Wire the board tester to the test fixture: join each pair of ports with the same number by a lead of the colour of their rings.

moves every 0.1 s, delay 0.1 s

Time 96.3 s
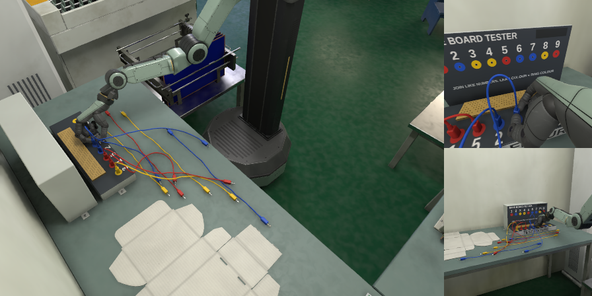C551 R371737452512578438402499480003t526540629i524569630m508554576r486551567e466693542

R501496499t500495500i499504500
R501492498t500495500i499505500
R501490498t499498500m500499502r500499502
R501491499t498501500m500499506r500498506
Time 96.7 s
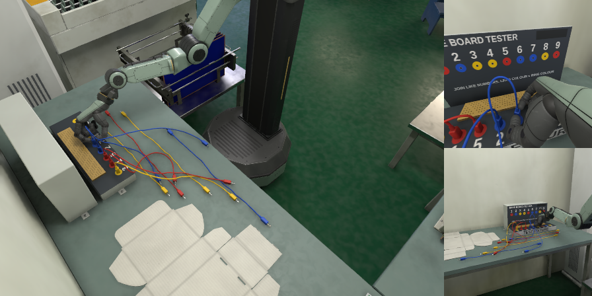C551 R371736451512578438402499480009t526536629i524573630m508554576r486551567e467693542

R500494499t497502500m500500507r501497508
Rm500500507r501498508
Rm500500507r500499506
Rm500498505
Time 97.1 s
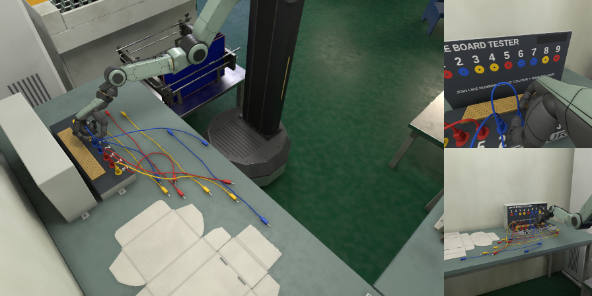C551 R372733451512578438402499480008t523537629i524575631m508553583r487548576e467693541

Rt499501500i500498500m500499504r500500502
Rt499504500i500495500
Ri501495500
Rt500504500i501495500
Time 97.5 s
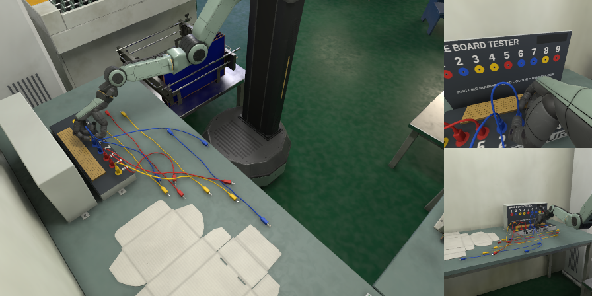C551 R372733451512578438402499480005t522538629i524573631m508552589r487548579e467693541

Ri500495500
Rt500503500i500495500
Rt501503498i501495498
Rt502515491i503485490m500500497r500501497
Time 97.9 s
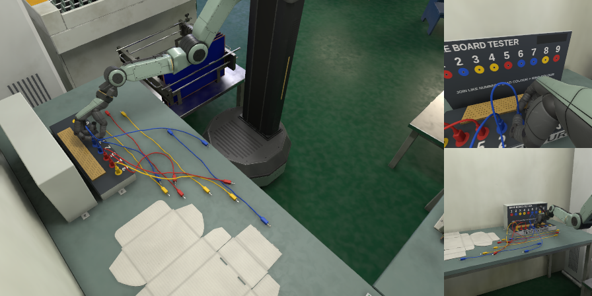C551 R371733451512578438402499480000t522541629i524568632m508552589r487548580e467693541

Rt504525483i506477482m500500496r500500496
Rt504528482i504474479
R500500500t505529482i503472478m500500496r500500497
R500504501t506527483i505473480m500500496r500500497
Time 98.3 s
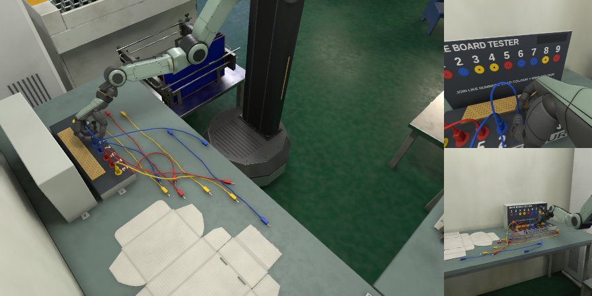C551 R371733451512578438402499480000t521542628i525568632m508552586r487548576e467693541

R500508500t506529480i506471477m500500496r500500497
R500513500m500500496r500501497
R500517500m500500496r500501497
R500521501t506529481m500500496r500501497
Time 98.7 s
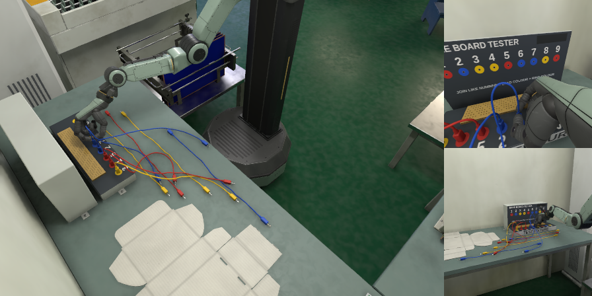C551 R371734451511577438402498480000t521542629i525568632m508552581r487549572e466693541

R500521500
R501517500i506472478m500501498r500501498
hold
hold
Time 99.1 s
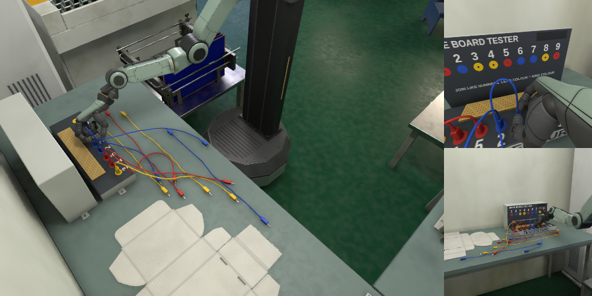C551 R371736451511577437402497480000t522542628i525568632m508553577r487550569e466693541

R501514500m500501500r500502499
R501511500
R500509500
R500507500
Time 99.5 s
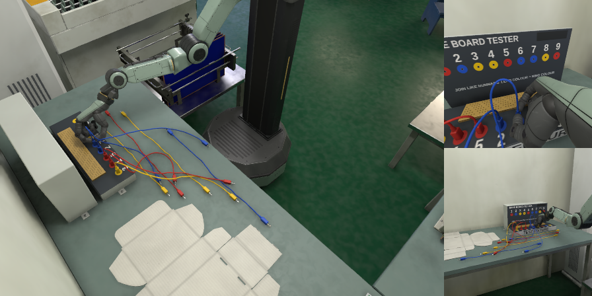C551 R371736451511577438402498480000t522542628i525568632m508554576r487552568e466693541

hold
R500506500
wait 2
Rt503516492i503484491
R500507500t501500500i500499500
Rt501499500i501500500
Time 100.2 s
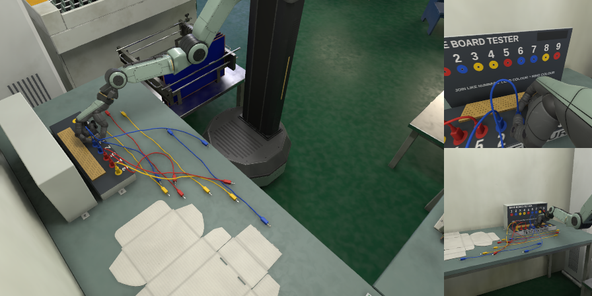C551 R371736451511577438402498480000t521542629i524568632m508554576r487552567e466693541

R500508501t500499500i500501500
R501507500t499499500i500501500
Rt499499500i500501500
R500496501t500495500i500505500m500500501r500500501
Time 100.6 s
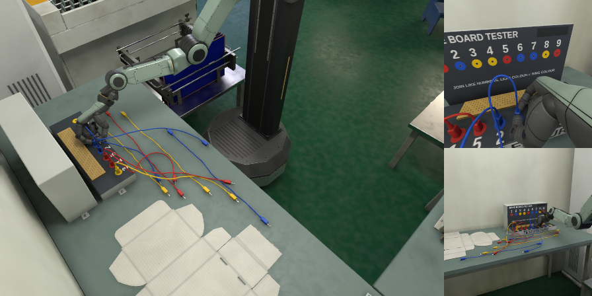C551 R371738451512578438402499480003t522540629i524570632m508554576r487552567e467693541

R499490504t500492500i499510498m500499506r500498505
R500485507t501494500i499510498m500498509r500499506
R503482509500499500500t501498500i499505499m500499509r500499506
R510475509501497500500t500501500i499500500m500500507r500499506
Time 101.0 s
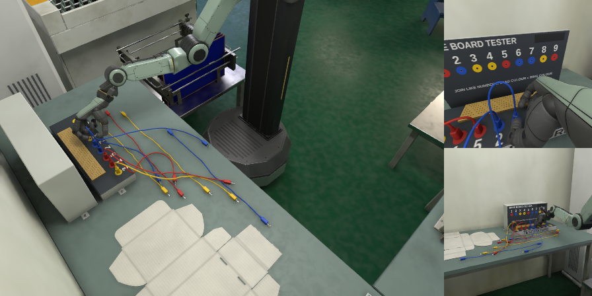C551 R372733453512578438402499480014t522533629i524580630m508552584r487551573e467694542

R518468508501494501500t500501500r500498505
R528466506502492501500r500498504
R538468503502490500500m500500501
R547473500503488501500
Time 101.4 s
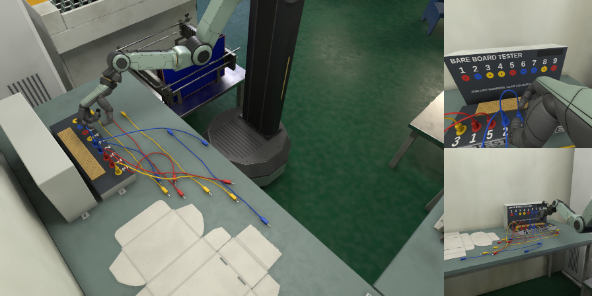C551 R381720456516579441404498471013t522534629i523579630m508552589r487548579e471697545

R553479499503486501500
R558485498503486500500
R560489498503486500500
R561490498503486500500
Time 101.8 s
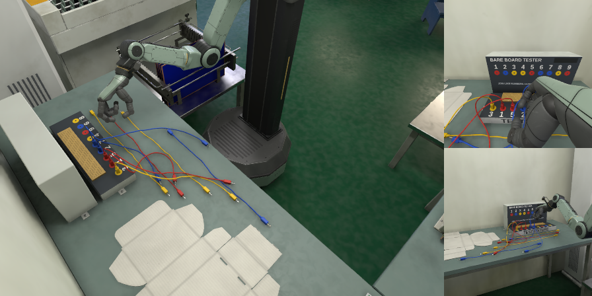C551 R405711456524582448411497454013t522534629i523579630m508552589r487548579e480702547

R561490499503486501500
R560493499503486501500
R557498498503487500500
R551505498503488500500
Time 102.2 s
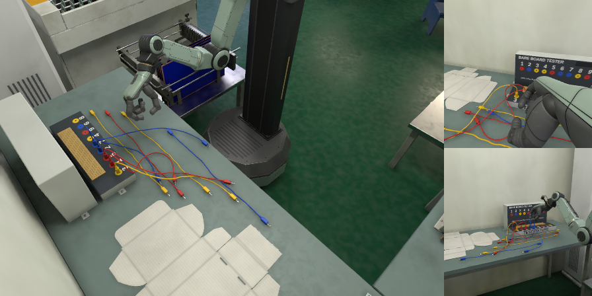C551 R432708456531585458422498438013t522534629i523579630m508552589r487548579e490707550

R544511499502489500500
R534514499501491499500
R524514499501493499500
R513512499
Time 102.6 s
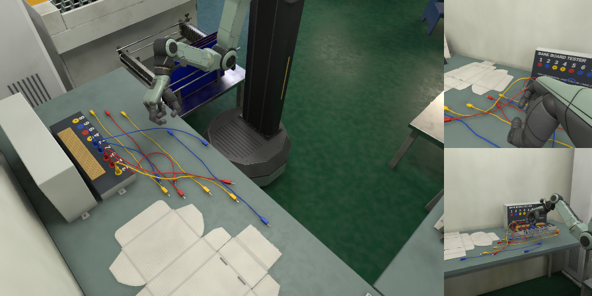C551 R449713456536586465431499427013t522534629i523579630m508552589r487548579e498710553

R505509500
R501504500
hold
hold
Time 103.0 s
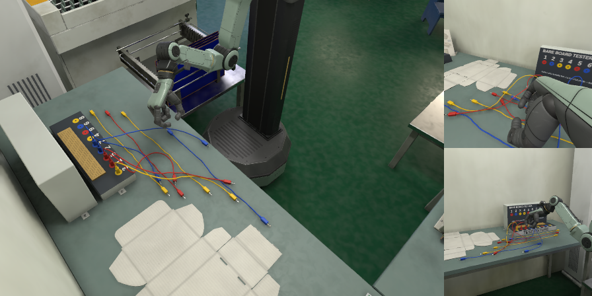C551 R451716456537586466433500426013t522534629i523579630m508552589r487548579e500711554

hold
R501501501 B502500500
R503501503 B503500500
R504500503 B505500500
R505500504 B507500500
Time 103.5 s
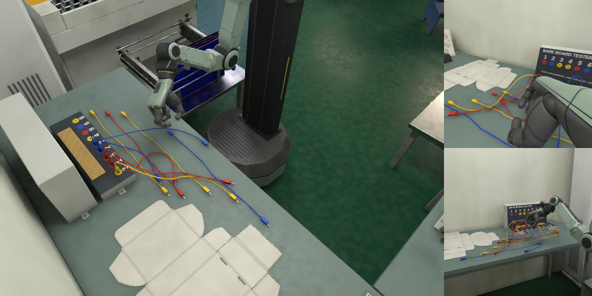C551 R451716456537586466433500426013t522534629i523579630m508552589r487548579e500711554

R506500505 B508500500
R507500506 B509500500
R508500507 B511500500
R509500508 B513500500
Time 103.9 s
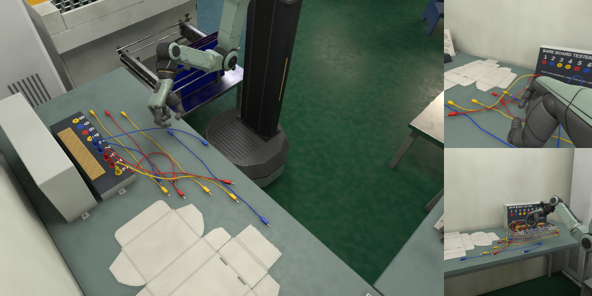C551 R452716456537586466433500426013t522534629i523579630m508552589r487548579e500712554

R510500508 B513500500
R511500509 B514500500
R512501510 B515500500
R512500510 B516500500
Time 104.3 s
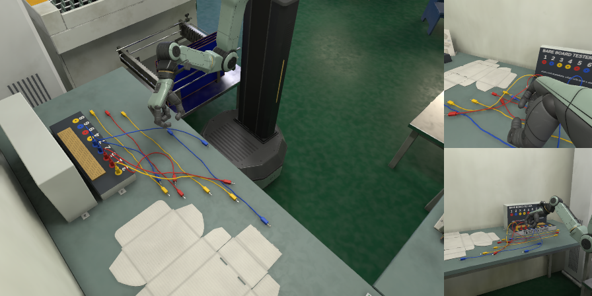C551 R452716456537586466433500426013t522534629i523579630m508552589r487548579e499713554

R511500510 B516500500
R511500510 B516500500
R512500511 B516500500
R513500511 B516500500
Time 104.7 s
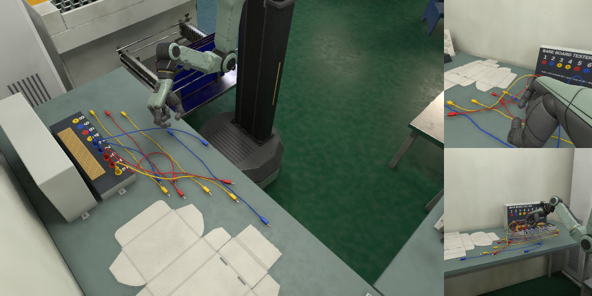C551 R451716456537586466433500426013t522534629i523579630m508552589r487548579e498714554

R512500511 B516500500
R511500510 B516500500
R511501509 B515500500
R510500508 B514500500
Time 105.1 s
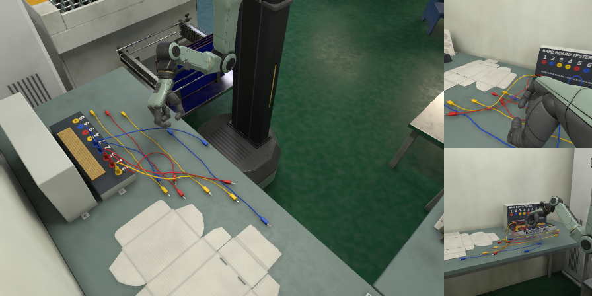C551 R451716456537586466433500426013t522534629i523579630m508552589r487548579e497715554

R510500509 B512500500
R509499508 B511500500
R508500507 B511500500
R507500506 B510500500
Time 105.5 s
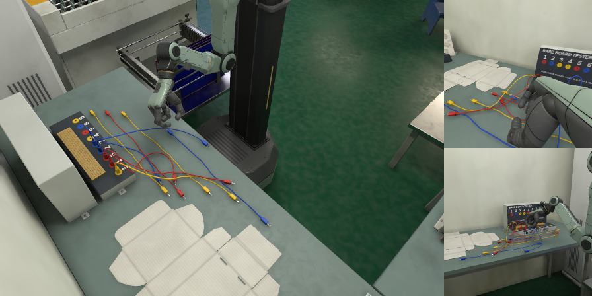C551 R451716456537586466433500426013t522534629i523579630m508552589r487548579e497715554

R505500504 B508500500
R504500504 B506500501
R504500503 B504500501
R503500502
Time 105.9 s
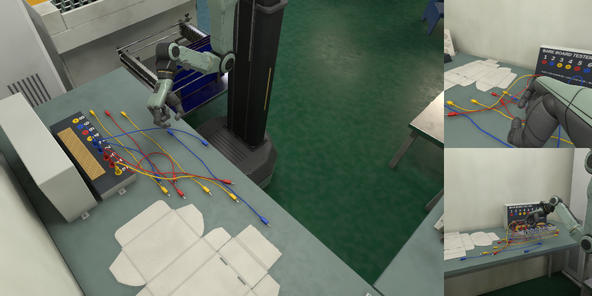C551 R451716456537586466433500426013t522534629i523579630m508552589r487548579e496715554

B501500500
B501500499
B500500498
R500500499 B500500496
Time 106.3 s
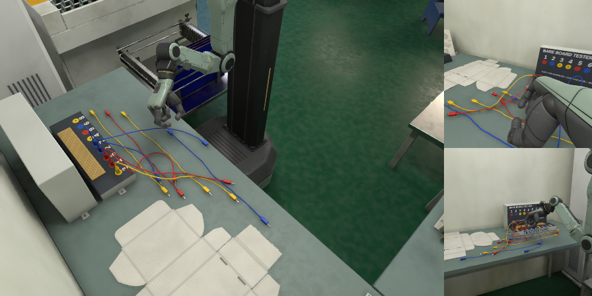C551 R451716456537586466433500426013t522534629i523579630m508552589r487548579e496715554

R502500499500499500500 B500500495
R503500499 B500500494
R503500498500499500500 B500500493
R504499498 B500500492
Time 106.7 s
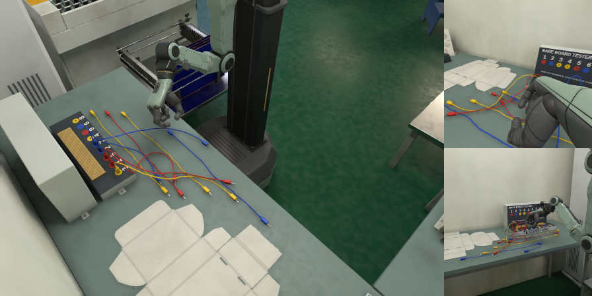C551 R451716457537586466432500426013t522534629i523579630m508552589r487548579e496715554

R505500497500499500500 B500500491
R506500497500498500500 B500500489
R507500496500498500500 B500500488
R507500496500498500500 B500500487
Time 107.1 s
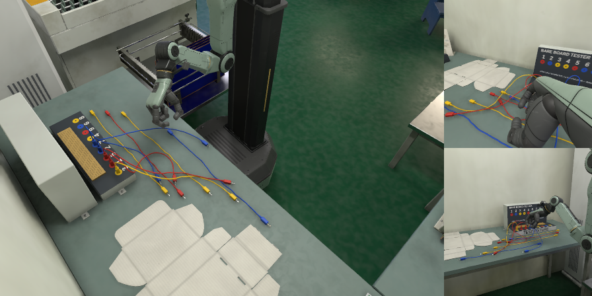C551 R450716457537586465432500427013t522534629i523579630m508552589r487548579e496715555

R508500495500498500500 B500500486
R509500495500497500500 B500500485
R511500494500497500500 B500500485
R511499494500497500500 B500500484
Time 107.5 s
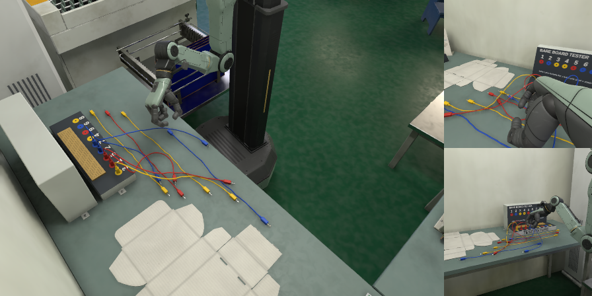C551 R449716457536586465431500427013t522534629i523579630m508552589r487548579e495715555

R512499494500497500500 B500500482
R512500493500497500500 B500500481
R512500493500497500500 B500500481
R513500492500496500500 B500500480
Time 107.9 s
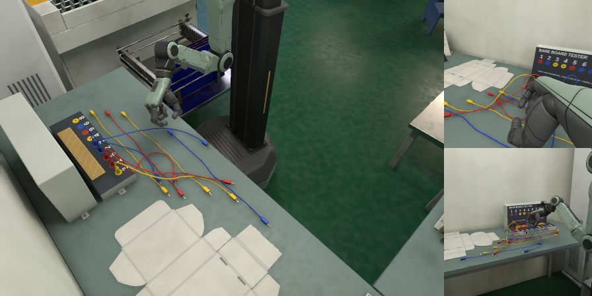C551 R448716458536587465431500428013t522534629i523579630m508552589r487548579e494715556

R514500492500496500500 B500500479
R515500492500496499500 B500500478
R516500491500496499500 B500500478
R516500491500496500500 B500500478
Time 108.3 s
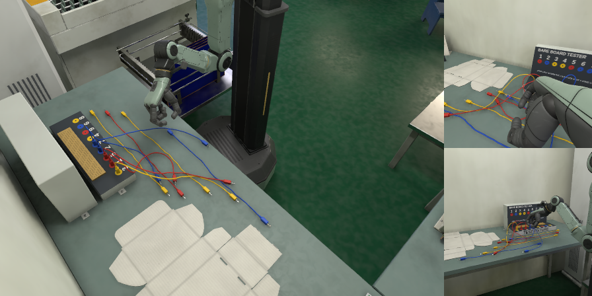C551 R447716458536587465430500428013t522534629i523579630m508552589r487548579e493715557

R516500491499495500500 B500500477
R517500491499495500500 B500500476
R517500491500496500500 B500500476
R517499490500495500500 B500500476
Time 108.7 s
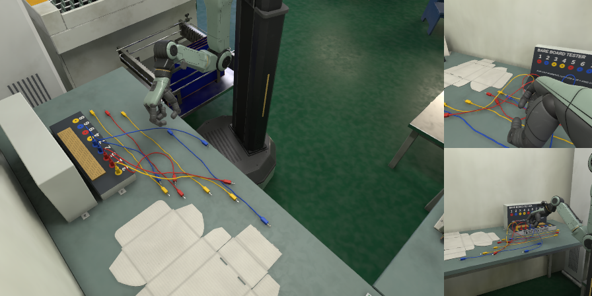C551 R447716459536587465430500429013t522534629i523579630m508552589r487548579e492715558

R517499489500495500500 B500500476
R518500490500495499500 B500500475
R518500490500495499500 B500500475
R518500490500495500500 B500500475
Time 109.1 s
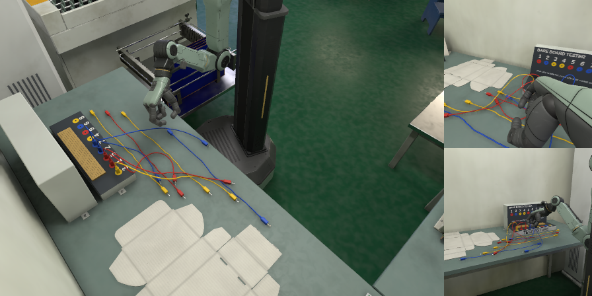C551 R447716459536587465430500429013t522534629i523579630m508552589r487548579e491715558

R518500490500495500500 B500500476
R518500489499495500500 B500500476
R518500489499495500500 B500500476
R518500490500495500500 B500500476
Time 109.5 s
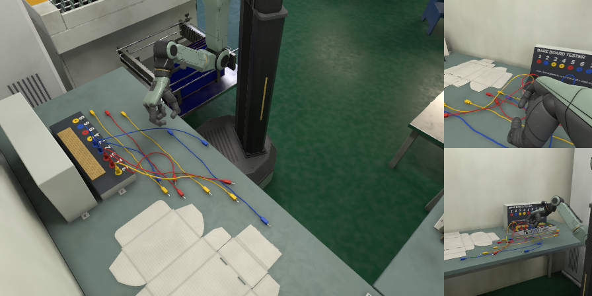C551 R447716458535587465430500429013t522534629i523579630m508552589r487548579e490715559

R518500490500495499500 B500500476
R517500490500496499500 B500500476
R517499490500496500500 B500500477
R517499490499495500500 B500500478
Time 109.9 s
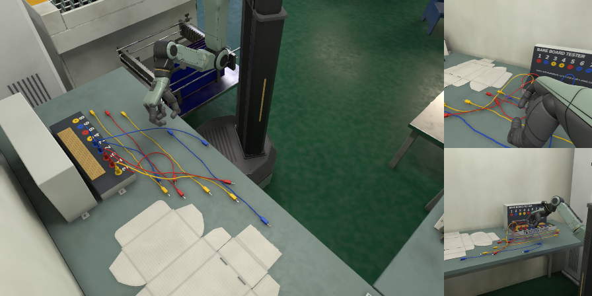C551 R447716459536587465430500429013t522534629i523579630m508552589r487548579e489715560

R517500490499495500500 B500500478
R517500491500495500500 B500500478
R516500491500496500500 B500500479
R516500491500496500500 B500500480
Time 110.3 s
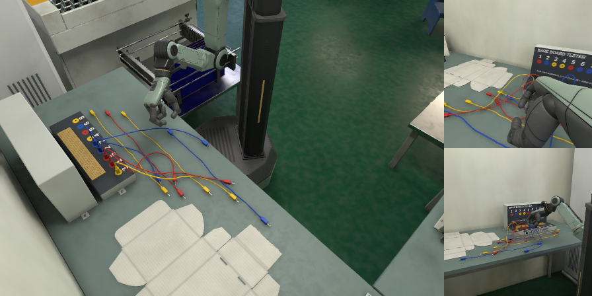C551 R447716459536587465430500428013t522534629i523579630m508552589r487548579e489715561

R516500491500496500500 B500500481
R515500491500496499500 B500500482
R514500492500496499500 B500500483
R514500493500496500500 B500500483
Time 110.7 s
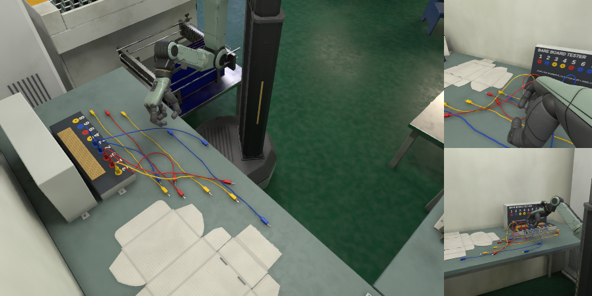C551 R448716458536587465430500428013t522534629i523579630m508552589r487548579e488715561

R513500493500496500500 B500500484
R512499493499497500500 B500500485
R511499493499497500500 B500500487
R511500494500497500500 B500500488
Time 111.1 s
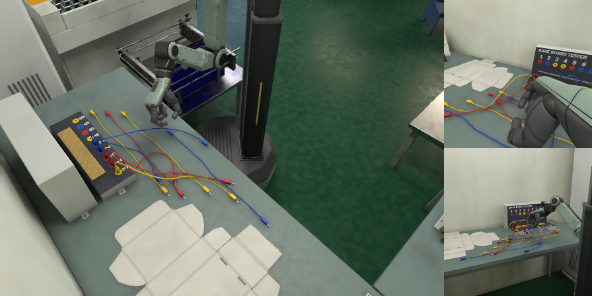C551 R448716458536587465431499428013t522534629i523579630m508552589r487548579e487715562

R510500494500497499500 B500500488
R509500495500497499500 B500500489
R508500495500498500500 B500500491
R508500495500498500500 B500500493
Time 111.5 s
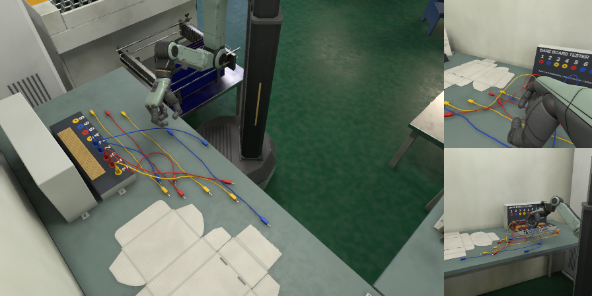C551 R449716458537586466431500427013t522534629i523579630m508552589r487548579e487715562

R508499496500498500500 B500500493
R506500497500498500500 B500500494
R504500498 B500500496
R504500498500499500500 B500500497
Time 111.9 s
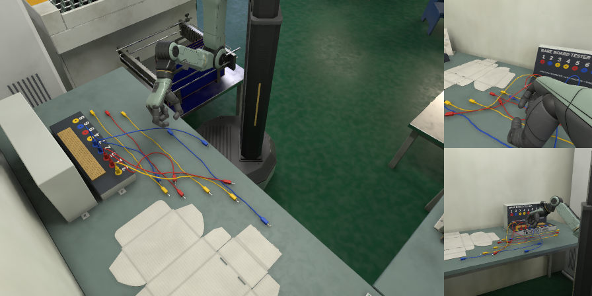C551 R450716457537587466432500427013t522534629i523579630m508552589r487548579e487715562

R504500498
R503500498500499500500
R502500499
R501500499
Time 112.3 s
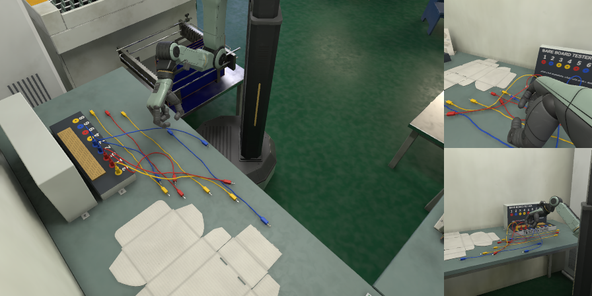C551 R451716456537587466433500426013t522534629i523579630m508552589r487548579e487715561

hold
hold
R504500502
R508500504
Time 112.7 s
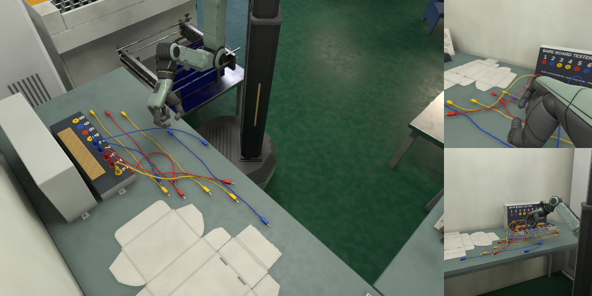C551 R451716456537587466433500426013t522534629i523579630m508552589r487548579e487715561

R514502507
R519504509
R522510511
R523515512
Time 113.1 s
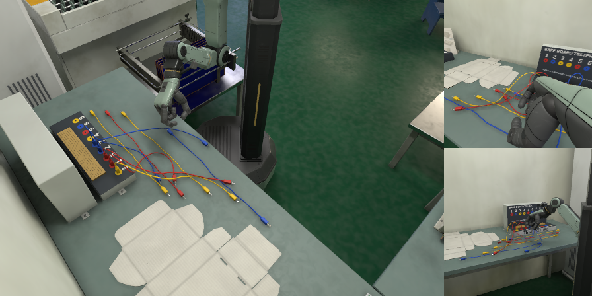C551 R458717459537587466433500426013t522534629i523579630m508552589r487548579e490715566

R522523511
R519528509
R516531508500501500500
R513531508
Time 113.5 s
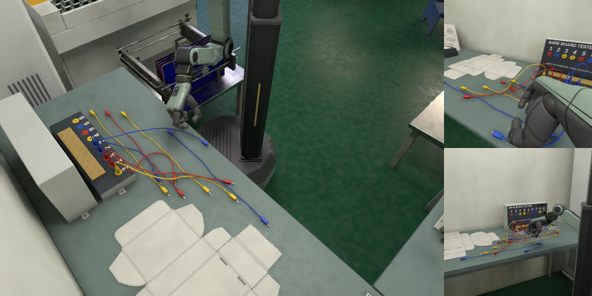C551 R467728464537587466432500426013t522534629i523579630m508552589r487548579e496714579

R511527507
R509521505
R506514503
R504509502
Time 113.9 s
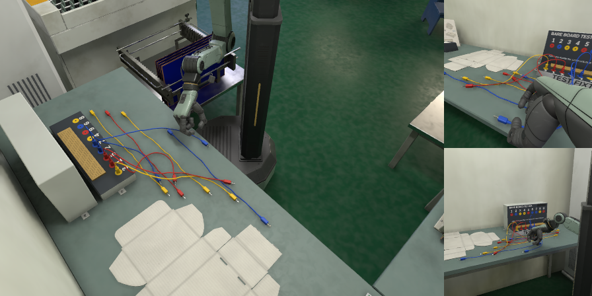C551 R472739467536587466432500427013t522534629i523579630m508552589r487548579e499712588

R502504501
hold
R500500500
hold
R501501499t500501500i500498500
R503503497t500502499
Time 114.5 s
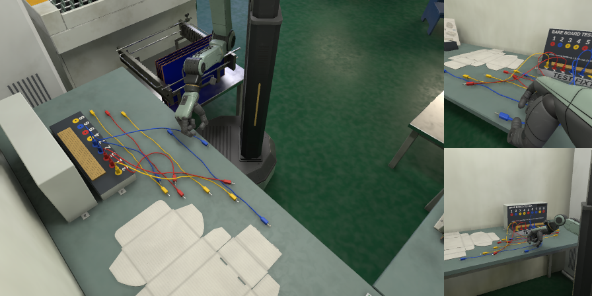C551 R472740467536587466432500427013t522534629i523579630m508552589r487548579e499712590

R505507495500501500500t501508497i502492497m500500498r500501498
R508512492t500502500i500499500m500500501r500500501
R511516489500502500500t500504499i500495498m500500499r500500499
R510517489t499497502i499503502m500500501r500500501
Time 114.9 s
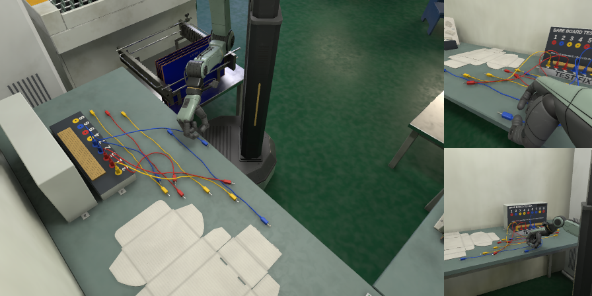C551 R475744465536587466431500427005t523539627i524574629m508552588r487549579e497712590

R508515492
R505511496
R503506498
R501503499
